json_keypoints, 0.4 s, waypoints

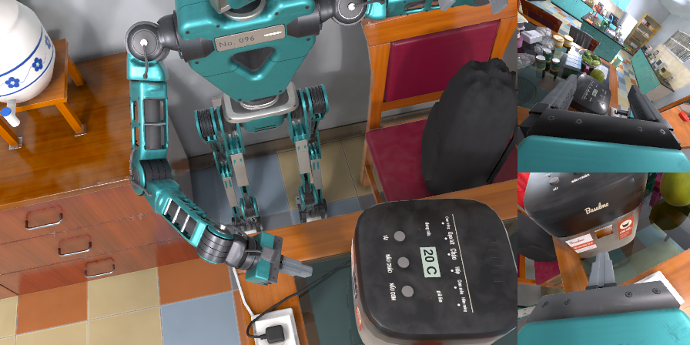R 567 10 191, 23 78 -58, 94 -32 -6, 0. L 312 367 604, 96 -8 -26, 2 -94 34, 94. Camera 929 -34 1244, -51 -1 -86, 17 98 -11
{"right": {"points": [539.2, -83.8, 260.5, 557.4, 13.0, 191.3, 576.3, 6.6, 190.1]}, "left": {"points": [196.9, 376.3, 635.3, 313.5, 313.7, 623.2, 311.2, 420.8, 584.2]}}

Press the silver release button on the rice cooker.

{"right": {"points": [551.6, -44.2, 218.2, 577.5, 47.0, 143.9, 596.2, 39.4, 143.8]}}
